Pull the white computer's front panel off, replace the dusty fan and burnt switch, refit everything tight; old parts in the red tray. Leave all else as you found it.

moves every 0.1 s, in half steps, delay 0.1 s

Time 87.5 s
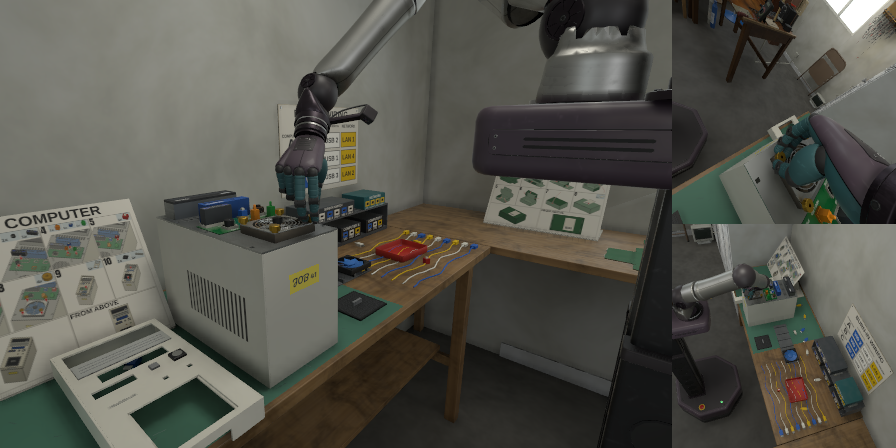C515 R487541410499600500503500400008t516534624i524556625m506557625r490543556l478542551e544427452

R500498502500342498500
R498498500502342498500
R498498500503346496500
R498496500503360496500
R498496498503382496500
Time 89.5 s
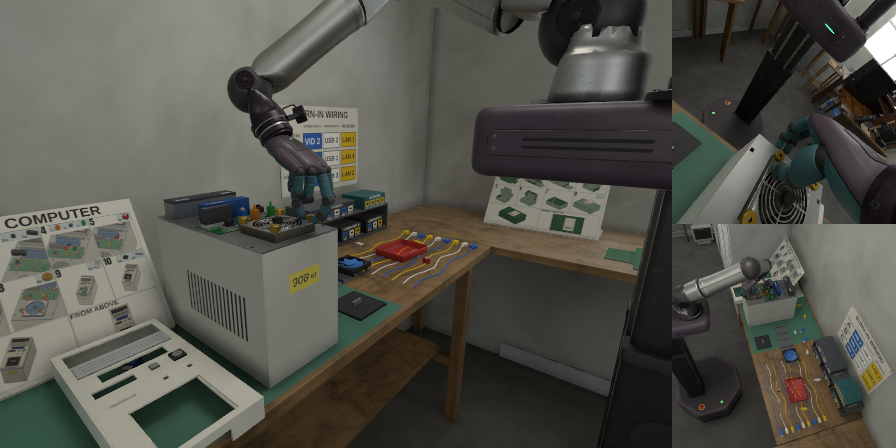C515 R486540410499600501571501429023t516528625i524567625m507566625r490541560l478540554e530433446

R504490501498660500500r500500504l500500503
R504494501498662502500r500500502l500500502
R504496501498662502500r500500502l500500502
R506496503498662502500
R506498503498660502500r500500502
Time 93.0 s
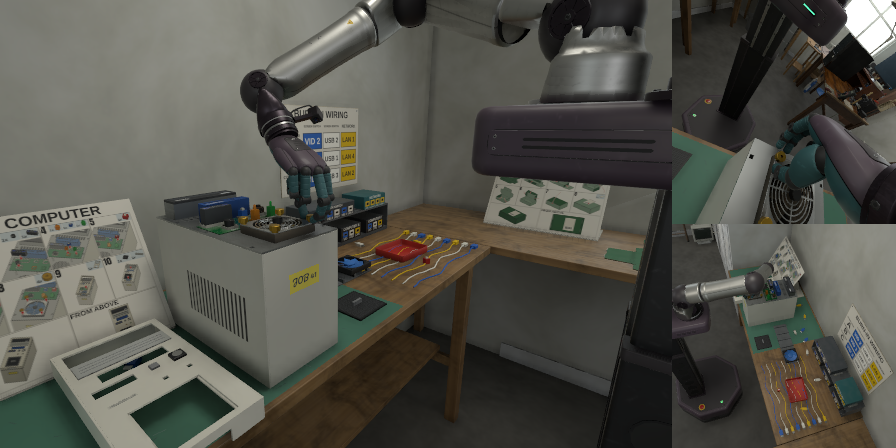C515 R486541410500600500567500426022t515528624i523565625m507566625r490541566l479540559e535443455

Rt500505500i500495500m500495500
hold
Rt500505500i500495500m500495500
R502498498500498500500t500504500i500495500m500495500
Rt500504500i500495500m500497500
R502498500500494500500t500499500i500495500m500500499
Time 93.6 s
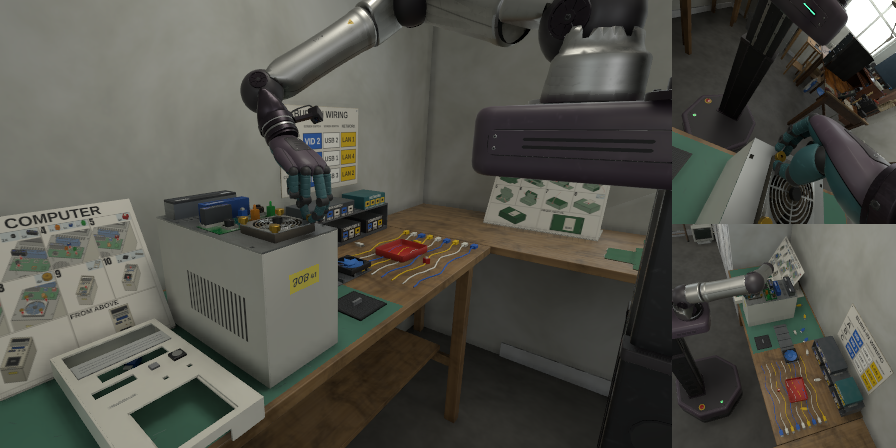C515 R486540410500600500568500426012t515533625i524559626m507560626r490541566l479540559e535443455

R502498500500470500500t500503499i500498499m500497499
R502500500500438500500t501509497i499497498m499494498r500500498l500500499
R502500500500400500500t501512497i499496498m499493498r500500497l501500497
R502498498500372500500t501511497
R502498498502354500500t500511497i499495499r500500497
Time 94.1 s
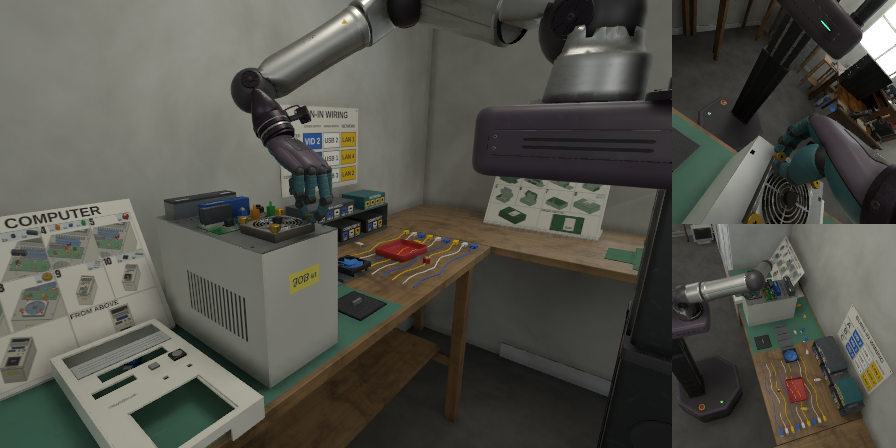C515 R486541410500600500589500454009t516534624i524558625m506559626r490541564l479540557e528444450

R502498498502346500500t500512496i499494498m500494497r500500497l500500498
R502498498502342498500t500514495m500493497l500500498
R502498498502340498500t500515495i499493497r500500497l500500498
R502498500502340498500l500501498
R504498501502340498500r500501497l500501498e502458478
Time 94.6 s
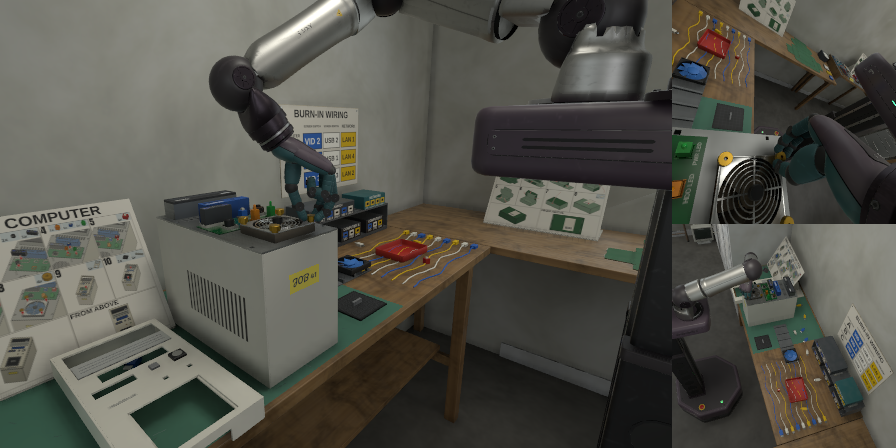C515 R486541409499600500584501554008t516535624i524557625m506558625r490540560l479540554e520439439

R504498501502340498500i498494498l500501498
R504498501502340500500
R504498501502340500500t500514495r500501498l500501498e551446513
R506498501500340500500
R506498501500342500500
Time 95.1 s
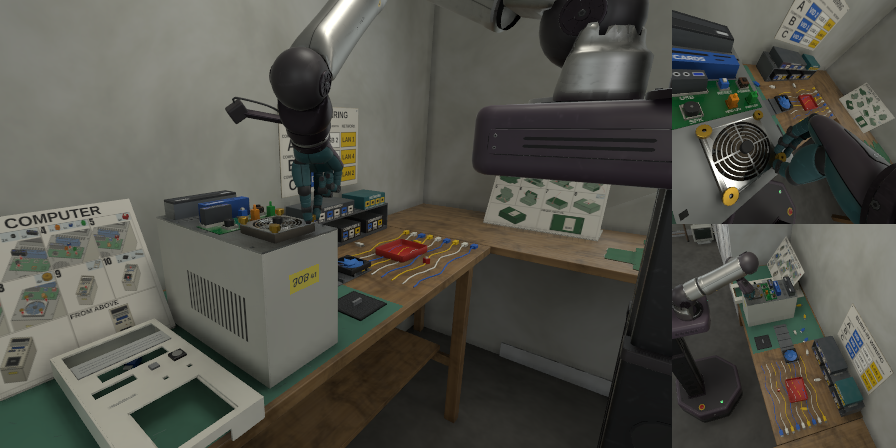C515 R486541409500600500491500600008t515534624i523556625m506558625r490542557l478541551e526429440

R506498501500342500500t499515495i499496499m500495498r499501499e604446546
R506498501502342500500
R506498501502342500500e623460550
R506498501500342500500
R506498503500346502500
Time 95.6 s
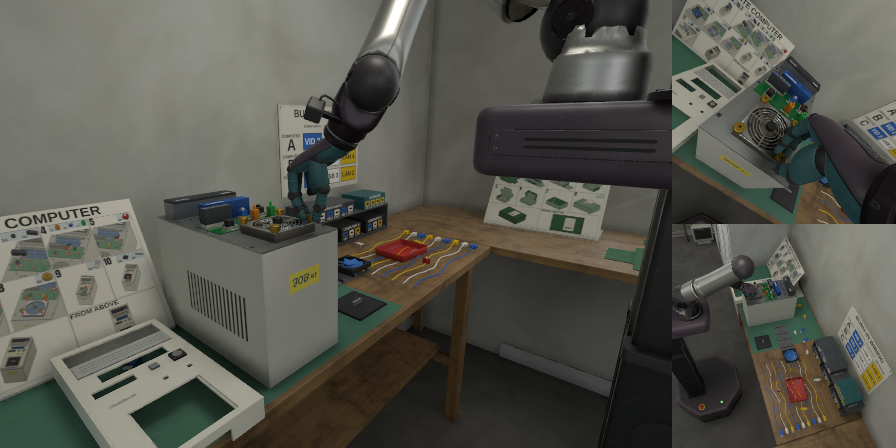C515 R486540409500600500408500540009t515533625i523556625m506557625r490543556l478542551e547420448

R505498505500348502500
R505498505500350502500
R503498505500348500500
R503500507500346500500e486530520
R501500504500344498500
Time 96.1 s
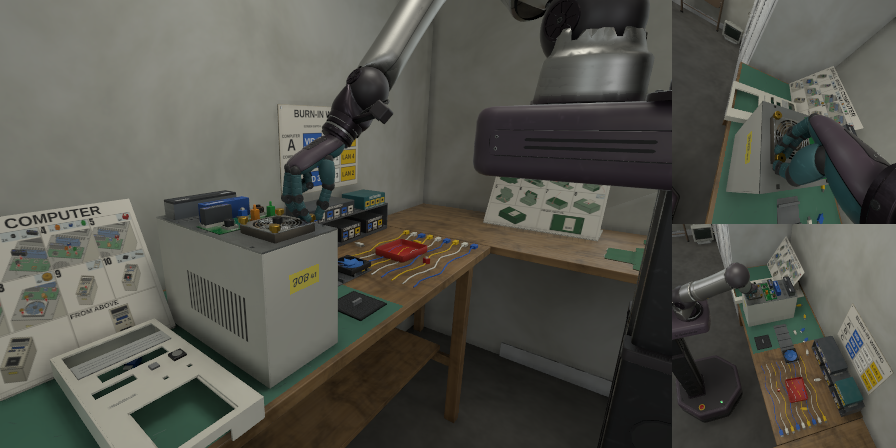C515 R486540409499600501419500442009t515533625i523556625m506557625r490543556l478542551e556420452

R501498504498342498500
R499498504498342498500
R499498504500342498500
R500498502500342498500
R498498502500342498500t498516495
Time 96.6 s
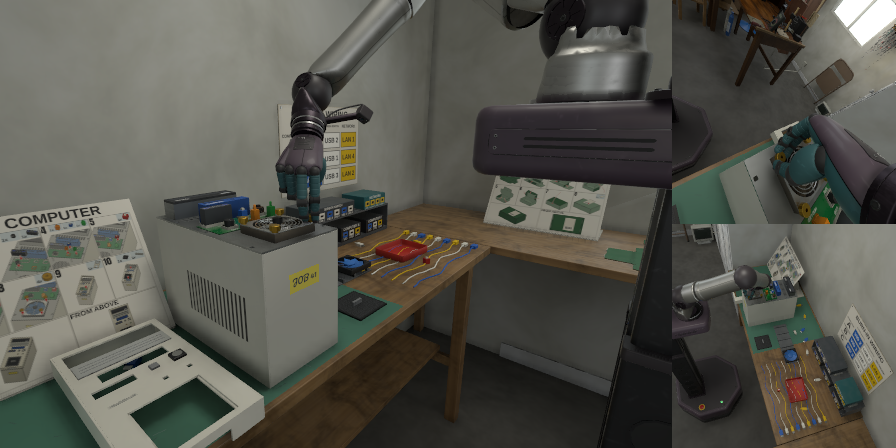C515 R487540410499600500513500401008t515534624i523557625m506558625r490543556l478542551e541430452

R498498500501342496500
R498498500503344496500
R498498498503360496500
R498498498502382498500
R501498496500420498500t500513496i499494498m500492497
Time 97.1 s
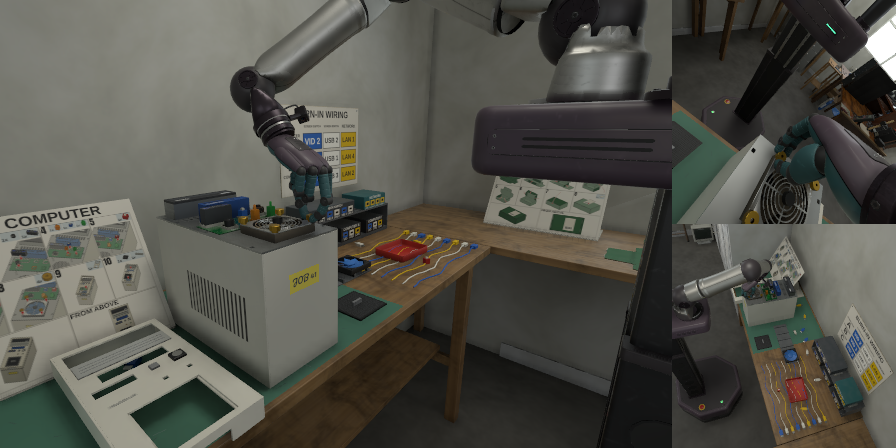C515 R486540410499600500592501460008t513536624i523557625m506559626r490543556l478542551e524435442

hold
hold
hold
hold
Rt501513495
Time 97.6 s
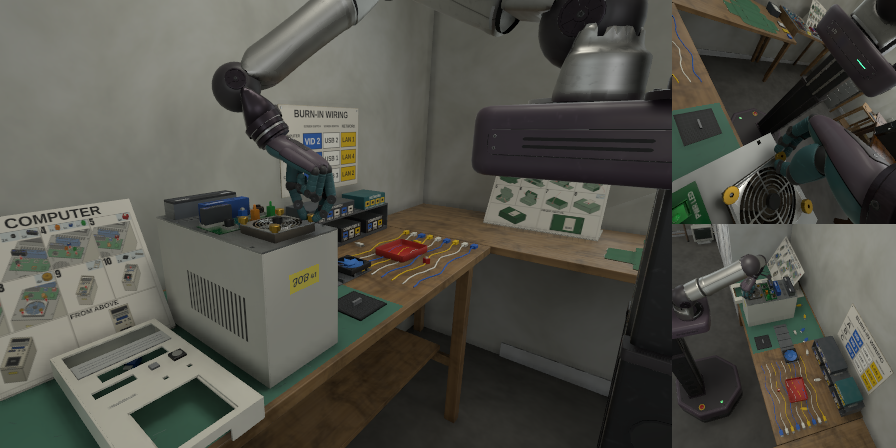C515 R486540410500600500599500486008t513536624i524557625m506559626r490543556l478542551e522435440

Rt501510496i499495498m500494497
Rt500503499i500498499m500498499
R502500498500506500500t500499500i500501500m500501500
R502498498500532500500t500497500i500504500m500503500
R502498500500564500500t499495500i500505500m500505500
R504496501500602500500t500493500i499507500m500506500r500500503l500498504
R504494503500630502500t501496500i499507500m500504500r500499504l500499503
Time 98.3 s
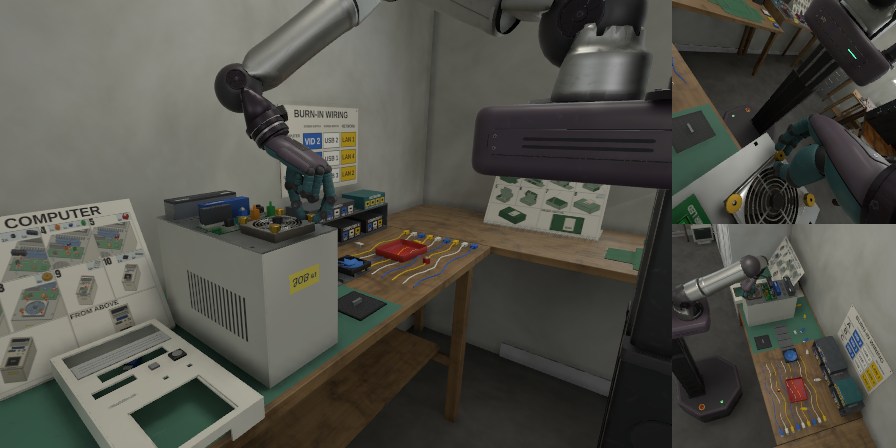C515 R486540409500600500592500460019t513530624i524563625m506564626r490543557l478541551e525435442

R504490503500648502500i500503500m500501500r500498507l501498506
R504490503500656500500r500499504l501499504
R504490503498660500500r500501503l500500503
R504494501498660500500i500499500r500500502l500500502
R506496503498662502500r500500502
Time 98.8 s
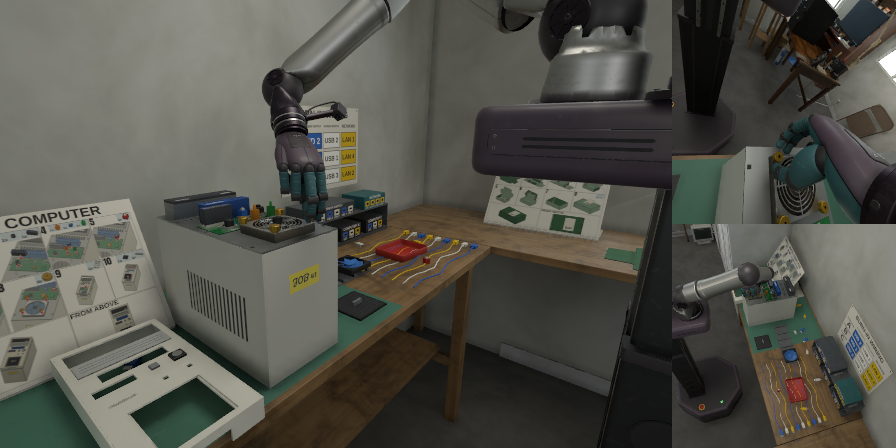C515 R486539409500600501514501401023t514528624i524566625m506565626r490542563l478540558e542428452

R506496503498662502500
R506496503500660502500r500499501l501500501
R506498503500660502500r500499501
R506498501500656502500
R506500503500652502500r500500501l500500501e505476481
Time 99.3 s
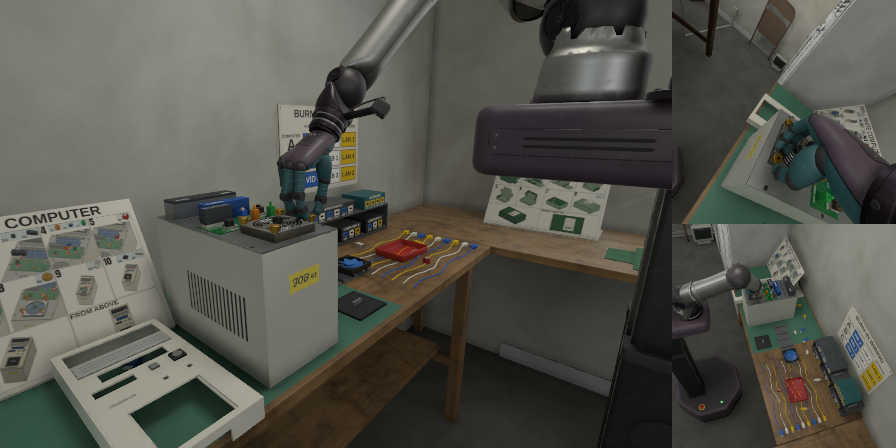C515 R486539409500600500419500441023t514528624i524565625m506565626r490540565l479539559e556418451

R506498501500650502500e477490482
R508500501502648500500
R510500502502650498500e416514471
R510500502502654498500e393524461
R508500501502656498500e380534455
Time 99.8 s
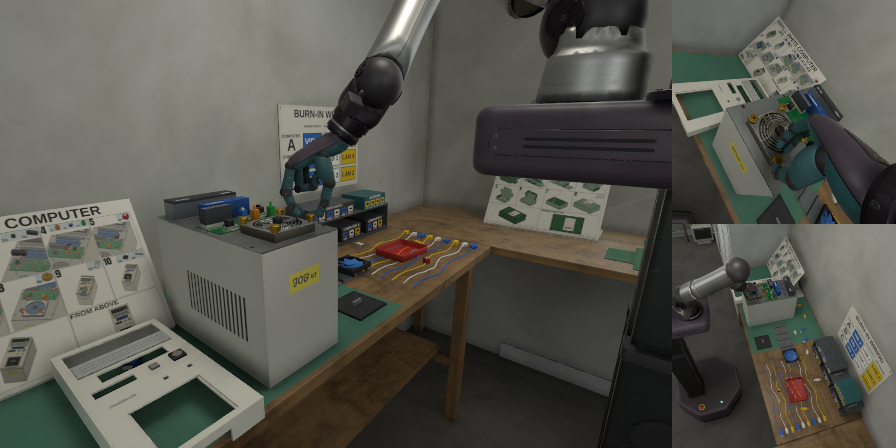C515 R486539409500600498407500538023t514528624i524565625m506565626r490541566l478539560e547418446

R508498499504658499500e377542448
R509498497504660499500e385550450
R509498495502660498500e400554454
R507498495502660498500e417556465
R505498495500660498500
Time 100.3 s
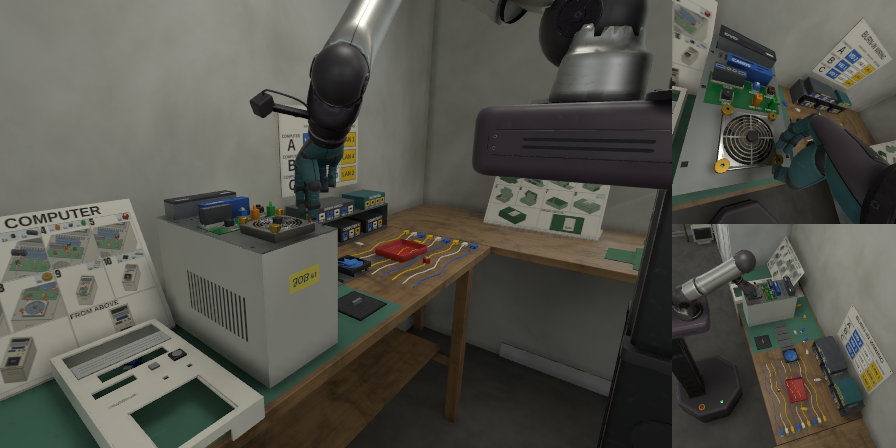C515 R486539410499600499490501599023t515528624i524565625m506565626r490541566l478539560e526427438

R505498495500660498500
R505498495500660498500
R505498497500660498500
R503498496498660498500e497550530
R502500498498660500500
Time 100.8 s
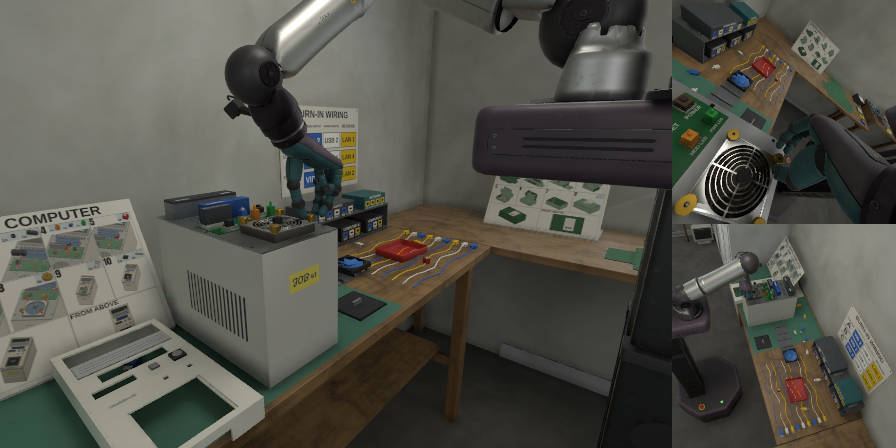C515 R486539410499600501583500556023t514528624i524565625m506565626r490541566l478539560e520436438

R502502500498660500500
R502504500498660500500
R502504500498656500500
R500506500498642500500
R502504502500620500500e572522565
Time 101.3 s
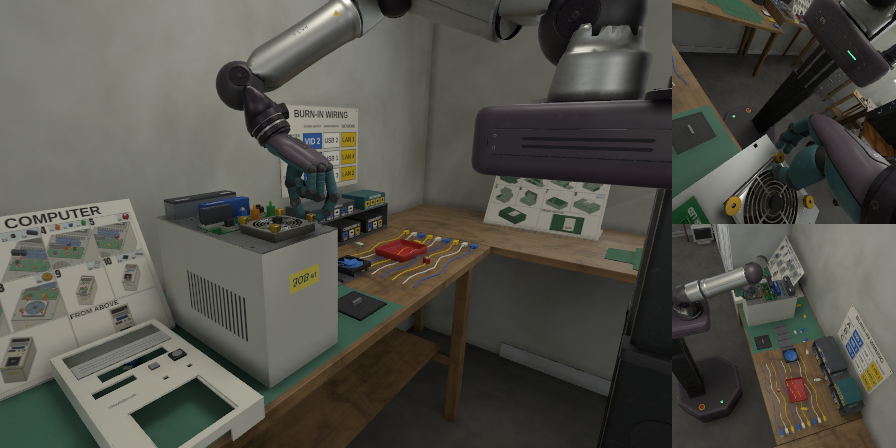C515 R487540410500600501589500455023t515528624i524565625m506565626r490541566l478539560e528441449

R500502502500582500500
R502500500
hold
hold
hold
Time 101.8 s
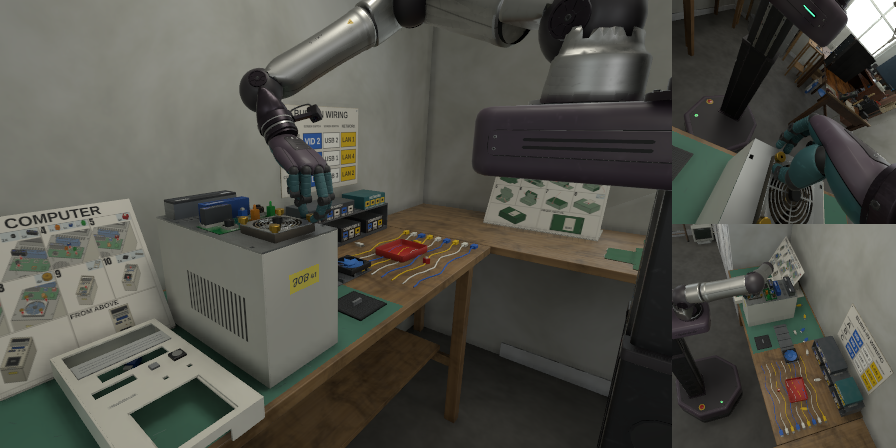C515 R486540410500600501568500427023t514528624i524565625m506565626r490541566l478539560e535443455

hold
R502500500500502502500t501504500i500495500m500494499
hold
Ri500495500m500494500
R504498501500498500500t500503500i500494500m500495500
Rt500503500i500495500m500501500
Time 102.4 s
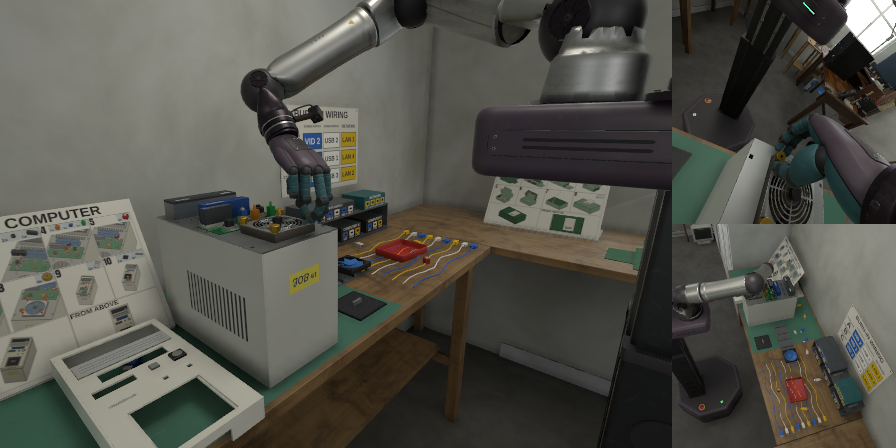C515 R486540410500600500567501426013t515532624i524559626m506560626r490541566l478539560e535443455

R502498500500494500500t500503501i500494500
R502498500500470500500t500501500i499498499m500497499
R502500500500438500500t500505498i499496498m500493498r500500498l500500498
R502500498500400500500m500494499r500500497l501500497
R500500500500372500500t500507497
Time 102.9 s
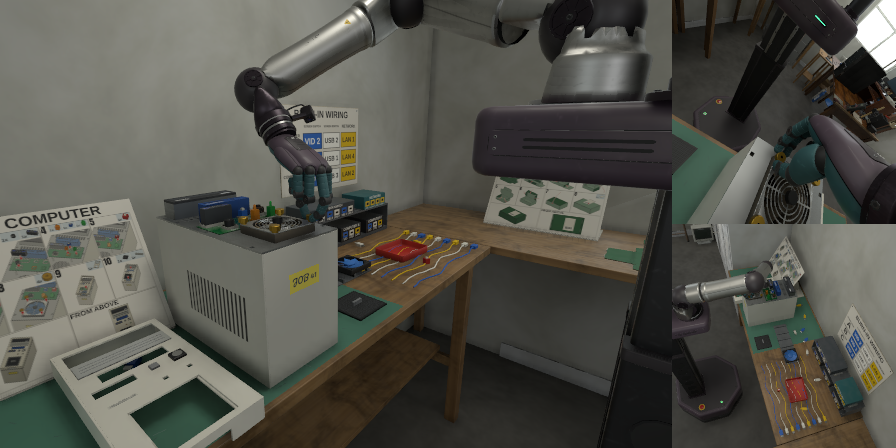C515 R487540410499600500584501446010t516533624i524557625m507558625r490541564l478539558e531444452

R500498498500354500500t500509497i499496498r500500497l501501497
R500498498502344498500t500510497i499495498m500495498r500500497
R500496498502340498500t500511497m499494497l500500498
R502496498502340498500t500512496i499494498r500500497l500500498e471474456
R502496498502340498500t499513496m499493497l500500498
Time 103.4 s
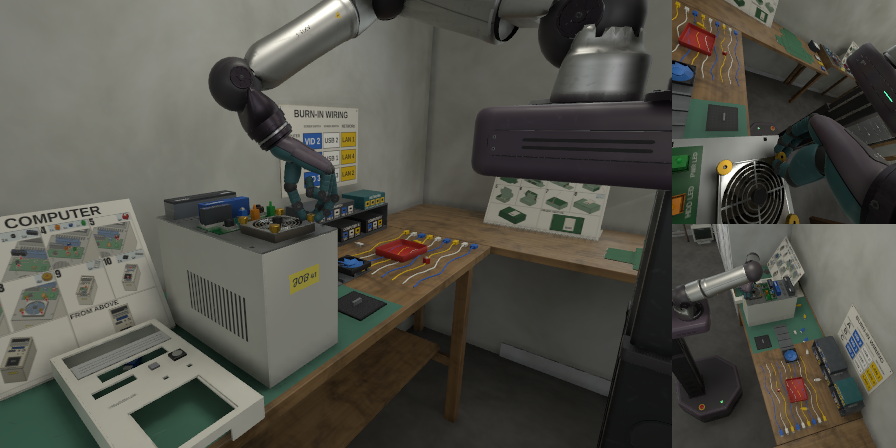C515 R486540410499600500590501544008t517534624i524556625m506558625r490540560l479540555e520441441

R504498499502340498500r500501497l500501498
R504498499502340500500t498512496r500501497l500501498
R504496499502340500500l500501498
R506496501502340500500e550444515
R506498501502338498500t498512496r500501499l500501499
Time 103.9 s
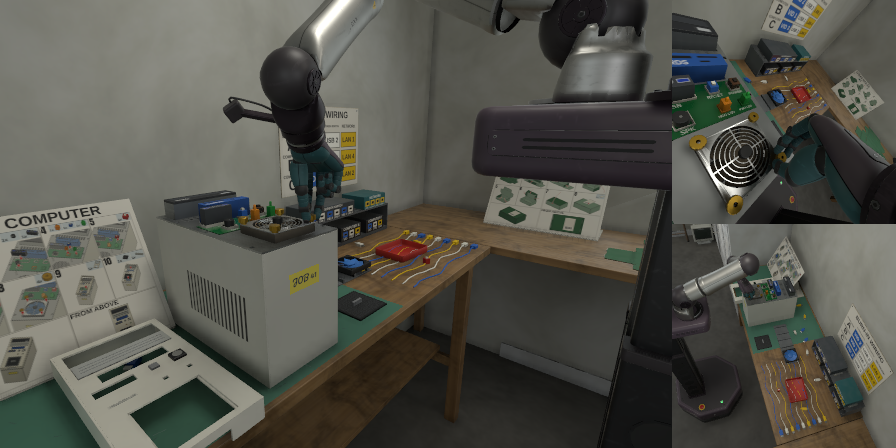C515 R486540409499600500504500600007t517534624i524555624m505557625r490541557l478541552e524432439

R506498501502338498500
R506498501502338498500e604446546
R508498501500340500500t497513496i499498500m500495498r500501499
R508498501500340500500
R508498501500342500500e625464542
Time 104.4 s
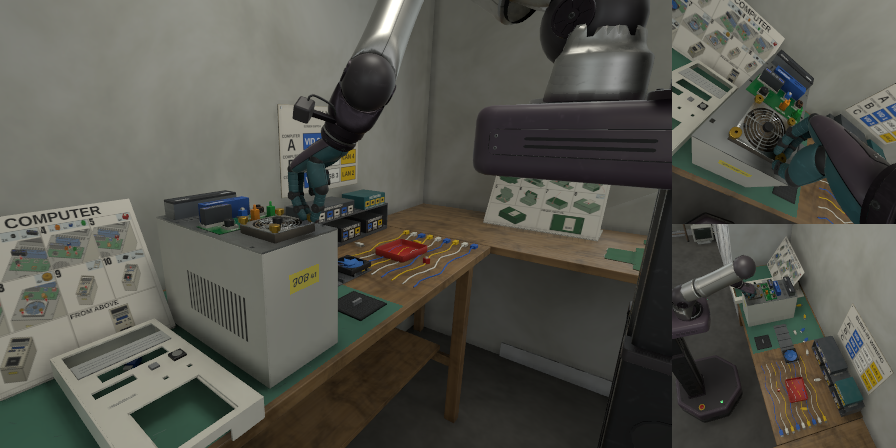C515 R486540409500600499414501550008t516533624i523554625m505556625r490543556l478542551e542422447

R508498503502344502500
R508498503500346502500
R505498505500348502500
R505498507500346500500
R503498507500344500500
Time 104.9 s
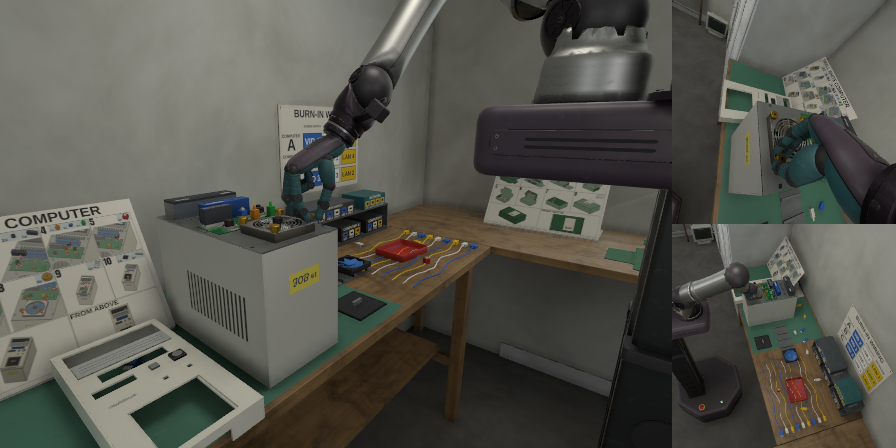C515 R486540409500600500413500451008t516533624i523554625m505556625r490543556l478542551e556419451

R503498507500342500500e456538511
R501500506500342500500t496514495m501496498
R499498506500340498500
R499498504500340498500
R498498502502340498500
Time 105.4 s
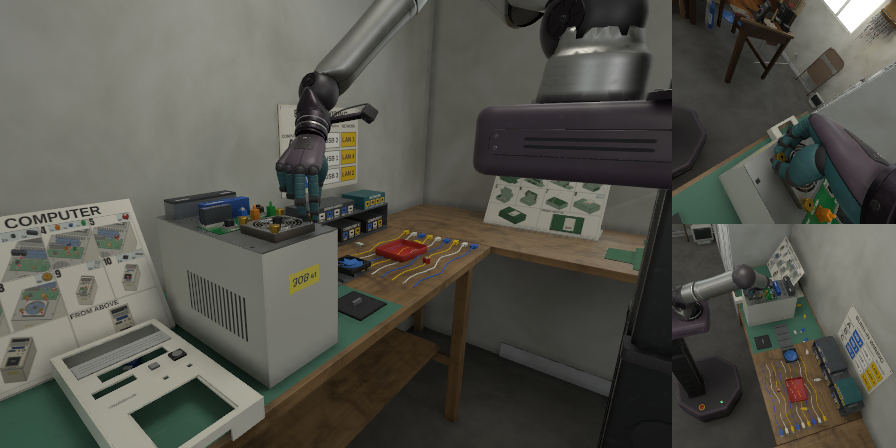C515 R487540410499600500502500400008t516534624i524556625m507558625r490543556l478542551e544427452

R498498502502340498500
R498498500502340498500
R498498498500344498500m499493497
R498498498500358498500
R498498498500380498500
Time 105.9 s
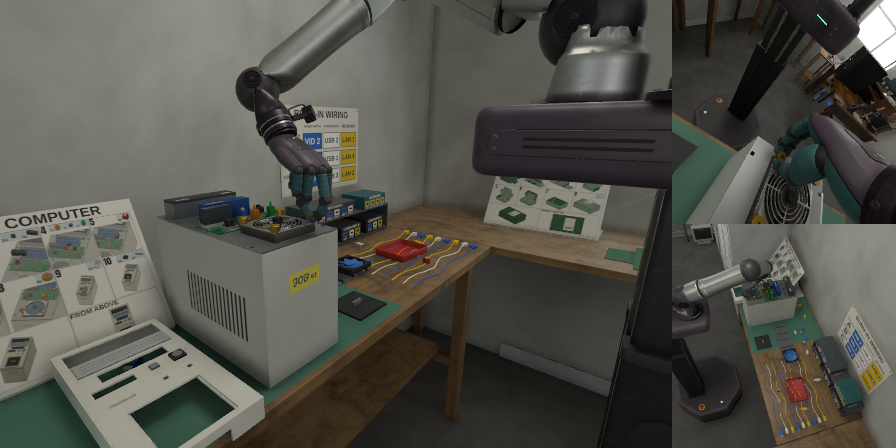C515 R487540410499600500588501452008t515535623i524556625m506559626r490543556l478542551e526434443

R499498496502418498500
hold
hold
hold
hold
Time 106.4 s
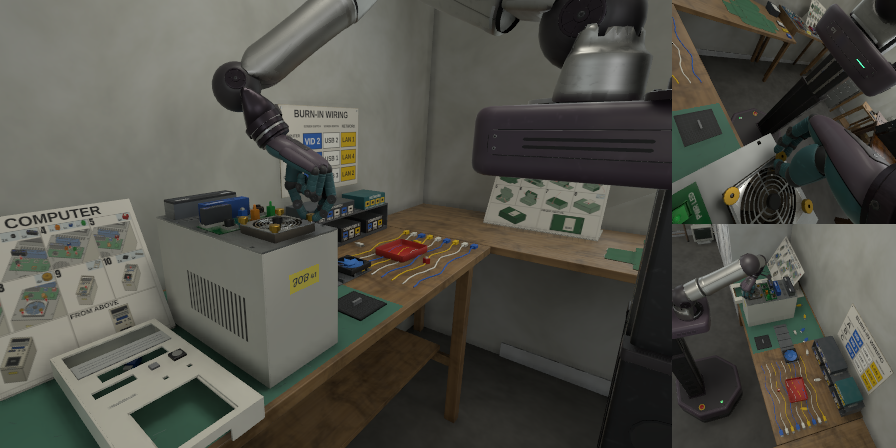C515 R486540410500600500599500486008t515535623i524556626m506559626r490543556l478542551e522435439

Rt497511496i499495498m500491496
R502498498
hold
hold
hold
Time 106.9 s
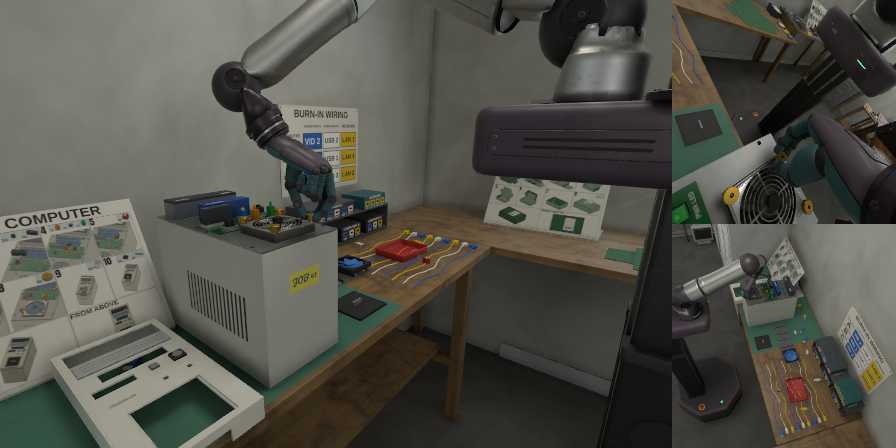C515 R486540410500600501599500486008t515535623i524556625m507559626r490543556l478542551e521435439

Rt497509497i499497499m499493497
R501498496500506500500t499504499i500499500m500497499
R501498496500532500500t500499500i500501500m500501500
R503498496498564500500t500497500i500503500m500503500
R502496498498602502500t500495500i500504500m500504500
R504494499498630502500t500494500i500508499m500505499r500499504l501498502
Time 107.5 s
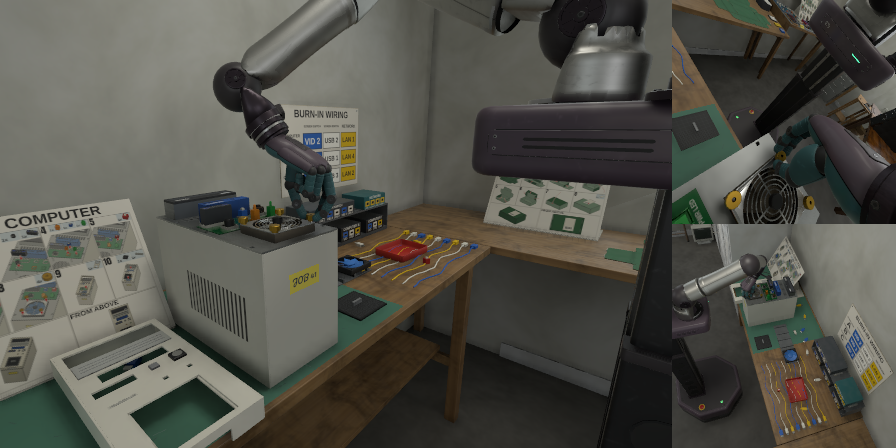C515 R486540410500600500595500468013t515533624i525559626m506562626r490543556l478542551e524435442

R504490501500648502500t500496500i499507499r500499503l500499503
R506490503500656500500t500499501i499505500m500502500r500498507l501498506
R504490503498660500500i499501500r500499504l500500504
R504492503498660500500l500499502
R504494501498662502500i500499500m500499500r500500502l500500502
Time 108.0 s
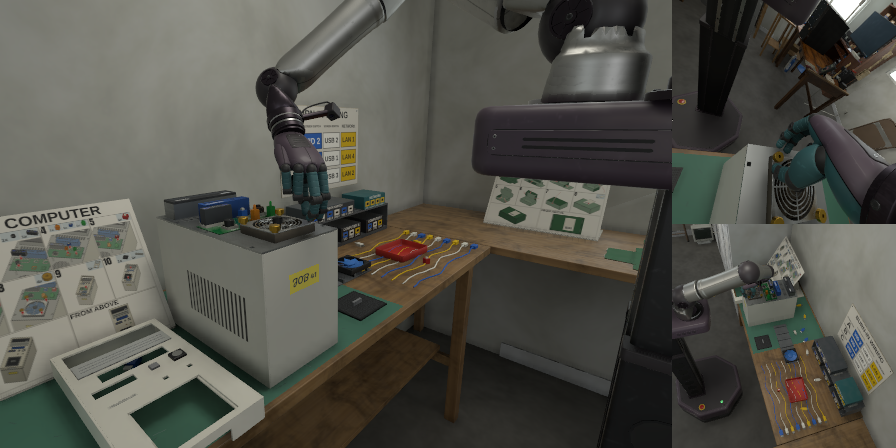C515 R486539409500600501525501403023t515529624i523566625m507566626r490541562l478540556e542428451

R506496501498662502500
R506498501498660502500r500500502
R506498503500660502500r500500502l500500501
R506498503500656502500t500499500
R506498503500654502500r500500502e509478485
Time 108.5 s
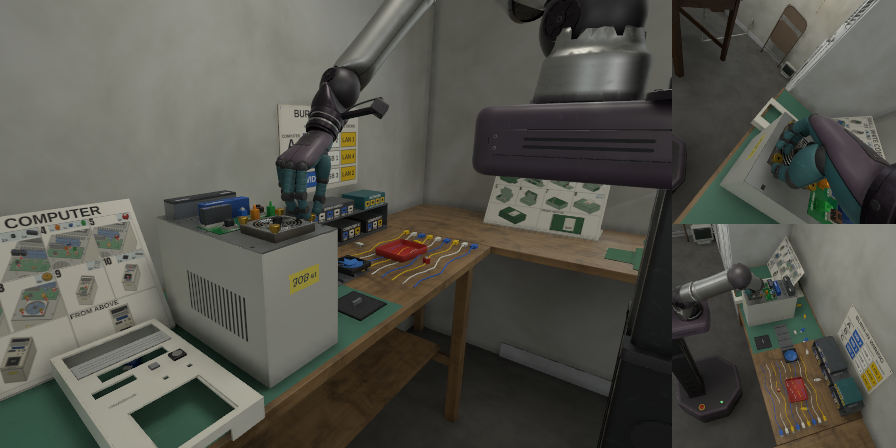C515 R486539409500600500426500432022t515529625i524565625m507565625r490541565l478540558e556418450

R508500501500650502500l501499501
R508500501500650500500e448506483
R510500502502652500500e415516473
R510500500502654498500e393526463
R510498500502656498500e378534452
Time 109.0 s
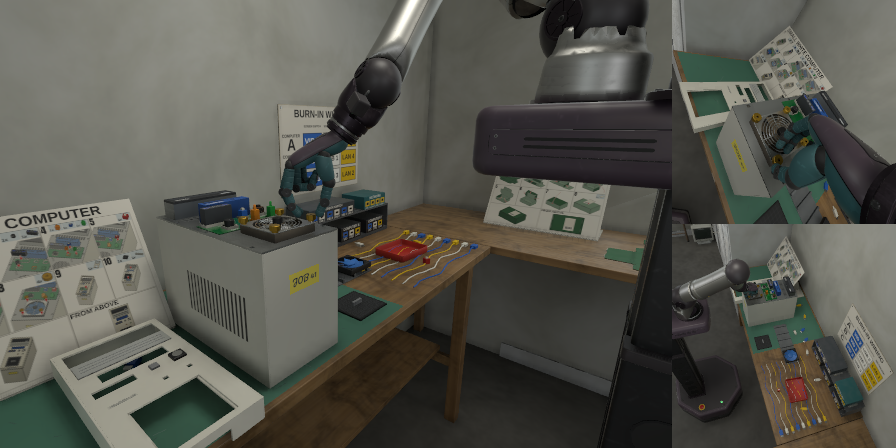C515 R486539410499600499404500528023t515528625i524565625m507565625r490541566l479539559e547419447

R509498497502658498500e377542448
R509498497502660498500e385548450
R507498495502660498500e398554454
R507498495502660498500
R507498495500660498500
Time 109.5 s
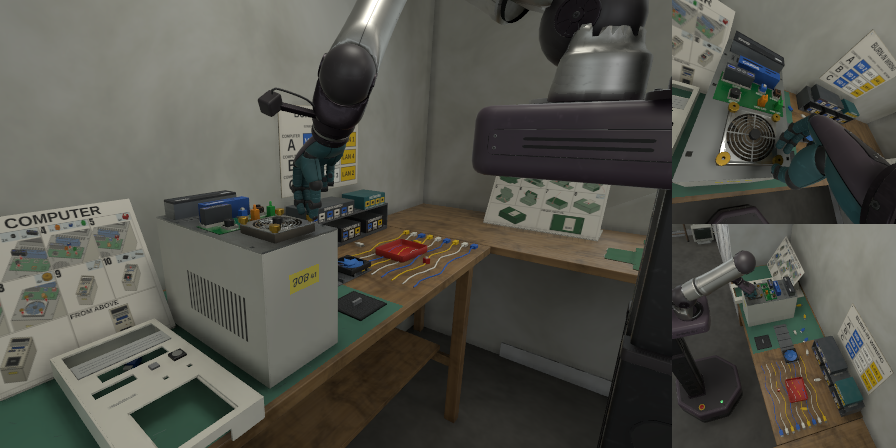C515 R486539410498600499479501598023t515528625i524565625m507565625r490541566l479539559e526427438

R505498495500660498500
R505498495500660498500e467558504
R505498497500660498500
R503500496498660498500
R502500498498660500500
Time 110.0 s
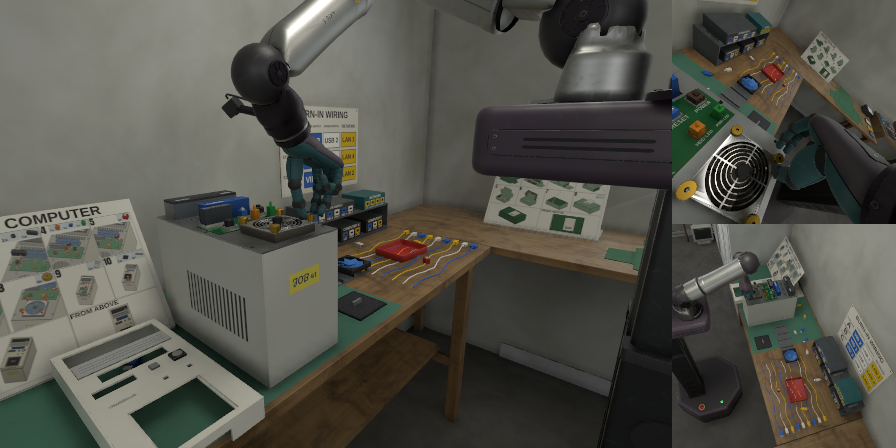C515 R486539410499600501577500564023t515528625i524565625m507565625r490541566l479539559e520437439

R502502500498660500500
R502504500498660500500
R502506500498656500500
R502506500498642500500e568514565
R502504500498620500500e573524568
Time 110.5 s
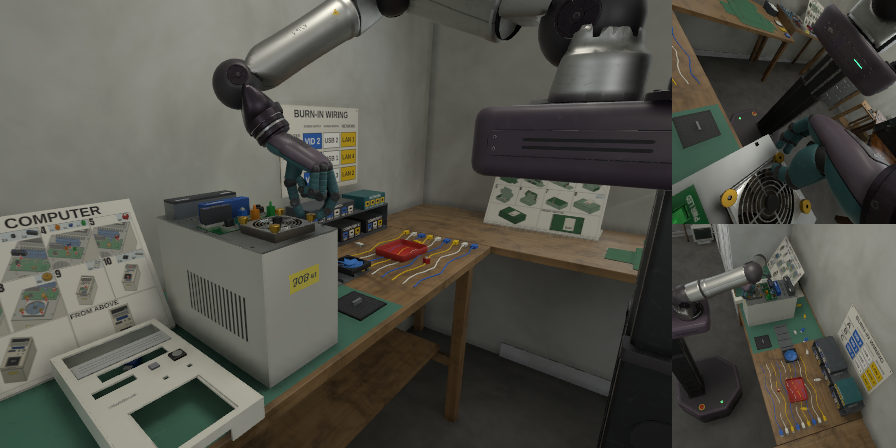C515 R486540409500600501593501464023t515528625i524565625m507565625r490541566l479539559e528441449

R502502500498582500500
hold
hold
R502498500500506502500
hold
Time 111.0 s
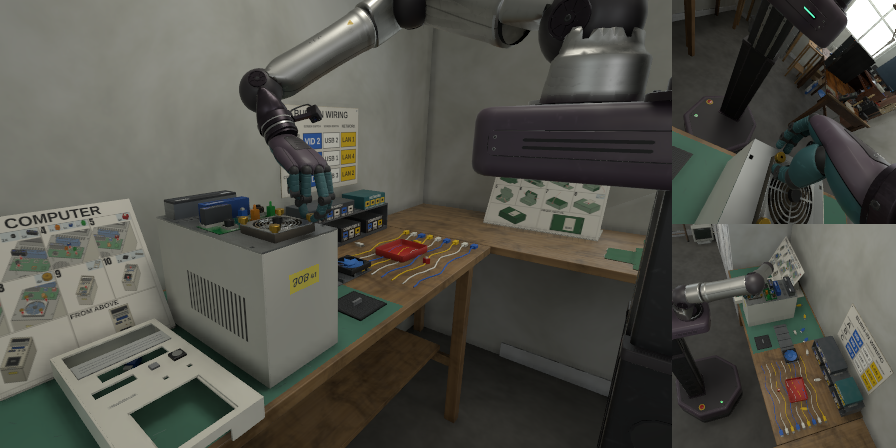C515 R486540410500600500568500427023t515528625i524565625m507565625r490541566l479539559e535444455

R502498500
Rt500506500i500496500m500495500
hold
R502500500500502500500t500506500i500496500m500494500
R502500500500500500500t500505500i500496500m500494500
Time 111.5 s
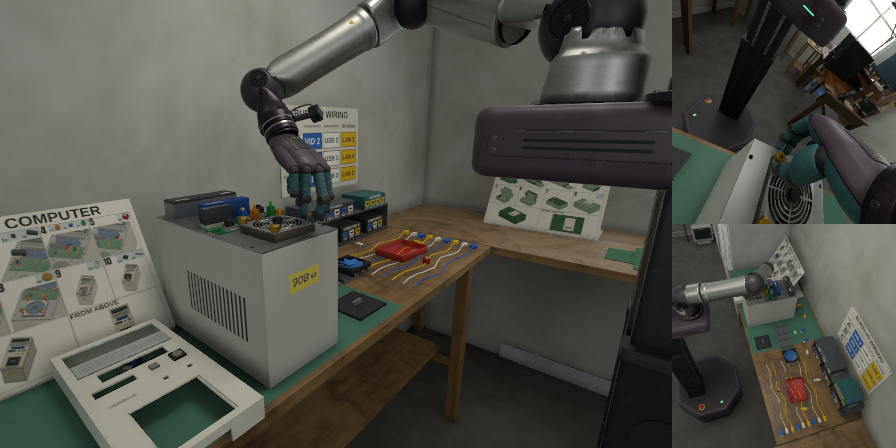C515 R486540410500600500568500426014t515533625i524562625m507561626r490541566l479539559e536444455

Rt500501500i500496500m500494500
Ri500495500m500500499
R502500500500494500500t500500499i500495500
R502500500500470500500t500507498i500499499m499495498r500500499
R502498500500438500500t501512497i499498499m499492498r500500497l500501498
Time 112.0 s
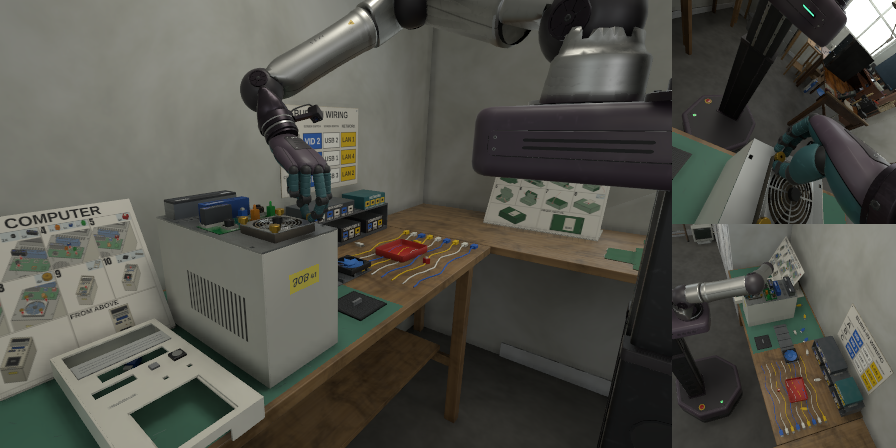C515 R486540410500600500569500427011t515533625i524558626m507560625r490541566l479539559e535444455

R502498498500400500500t501513496i499497498m499491497l501500497
R502498498502372500500t501512497r500500497
R502498498502354500500i499496498m500493497r500500497l501500498
R502498498502346498500t499512497l500500498
R504498499502342498500t498513495i499495498r499500497l500500498e456484450
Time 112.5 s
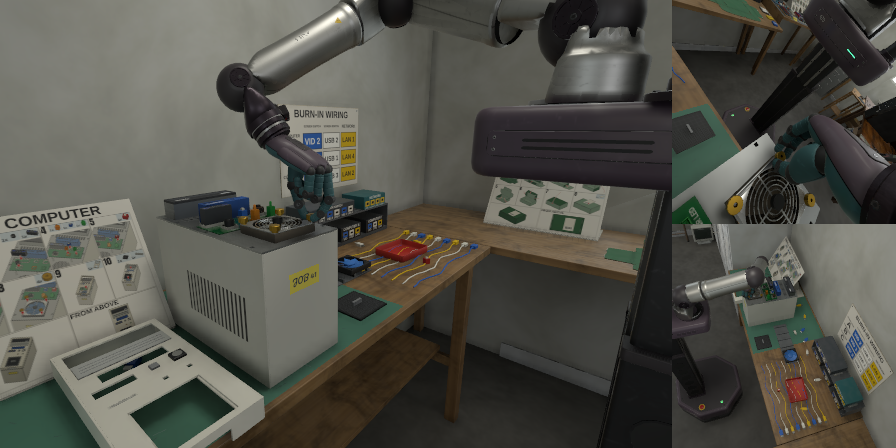C515 R486540409499600500600501492008t517535625i524558625m506557625r491540562l480539556e523444445

R504498501502342498500t498515495i499494498m500493497r499500497l500500498
R504496501502342498500l500501498
R504496501502342498500r500501497l500501498
R504498501502340498500l500501498
R504498501502340498500r500501498e532448502
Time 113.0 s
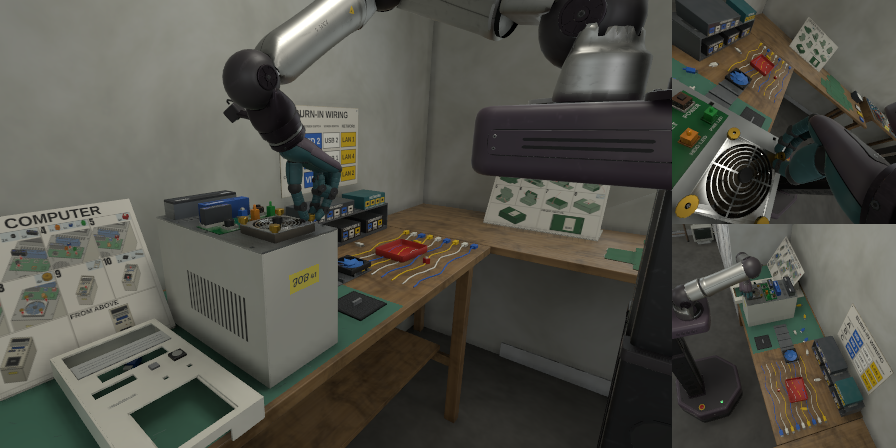C515 R486540409499600500554500584008t516535625i524557625m506557625r490541558l479540553e521437439

R504498501500342500500
R504498501500342500500r500501499l500501499
R504498501500342500500e587444537
R504498501502340500500
R504498501500340500500i499496499r500501499e621452552
